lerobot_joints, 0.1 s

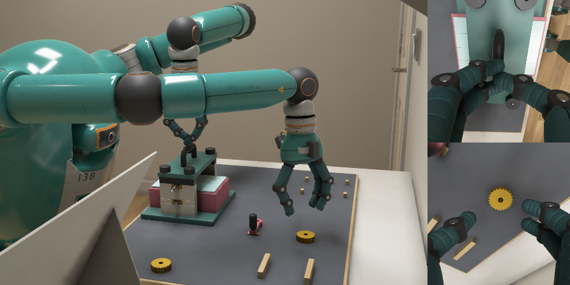R joints 117 22 -77 44 89 -89 -7, 643 -1 887, 7 -5 -100, 59 81 0, 49, tips 0 -33 145, 12 32 147, -12 33 147. L joints 128 57 -77 125 -69 86 -77, 355 61 977, 0 0 -100, -99 -13 0, 0, tips 0 4 136, 12 -2 144, -12 1 143. Torso joints 401. Base. Camera 898 -932 1285, -42 87 -27, 90 43 -2
{"right_j1.pos": 116.7, "right_j2.pos": 21.7, "right_j3.pos": -77.3, "right_j4.pos": 43.7, "right_j5.pos": 88.7, "right_j6.pos": -89.2, "right_j7.pos": -6.9, "right_grip.pos": 39, "right_thumb_x.pos": 0.0, "right_thumb_y.pos": -33.4, "right_thumb_z.pos": 145.4, "right_index_x.pos": 11.5, "right_index_y.pos": 32.3, "right_index_z.pos": 146.7, "right_middle_x.pos": -11.5, "right_middle_y.pos": 32.5, "right_middle_z.pos": 146.7, "left_j1.pos": 128.0, "left_j2.pos": 57.3, "left_j3.pos": -76.7, "left_j4.pos": 125.2, "left_j5.pos": -69.2, "left_j6.pos": 85.8, "left_j7.pos": -76.6, "left_grip.pos": 0, "left_thumb_x.pos": 0.0, "left_thumb_y.pos": 3.7, "left_thumb_z.pos": 135.7, "left_index_x.pos": 11.5, "left_index_y.pos": -2.1, "left_index_z.pos": 144.4, "left_middle_x.pos": -11.5, "left_middle_y.pos": 1.3, "left_middle_z.pos": 143.2, "t1.pos": 400.7, "forward.pos": 0.0, "left.pos": 0.0, "turn_left.pos": 0.0}

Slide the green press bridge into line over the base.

{"right_j1.pos": 116.7, "right_j2.pos": 21.6, "right_j3.pos": -77.3, "right_j4.pos": 43.6, "right_j5.pos": 88.7, "right_j6.pos": -89.2, "right_j7.pos": -7.0, "right_grip.pos": 39, "right_thumb_x.pos": 0.0, "right_thumb_y.pos": -33.5, "right_thumb_z.pos": 145.3, "right_index_x.pos": 11.5, "right_index_y.pos": 32.2, "right_index_z.pos": 146.9, "right_middle_x.pos": -11.5, "right_middle_y.pos": 32.6, "right_middle_z.pos": 146.7, "left_j1.pos": 127.5, "left_j2.pos": 57.1, "left_j3.pos": -77.0, "left_j4.pos": 125.5, "left_j5.pos": -69.9, "left_j6.pos": 85.5, "left_j7.pos": -76.4, "left_grip.pos": 33, "left_thumb_x.pos": 0.0, "left_thumb_y.pos": 31.6, "left_thumb_z.pos": 140.9, "left_index_x.pos": 11.5, "left_index_y.pos": -28.1, "left_index_z.pos": 149.4, "left_middle_x.pos": -11.5, "left_middle_y.pos": -28.7, "left_middle_z.pos": 149.2, "t1.pos": 400.7, "forward.pos": 0.2, "left.pos": -0.1, "turn_left.pos": 0.0}
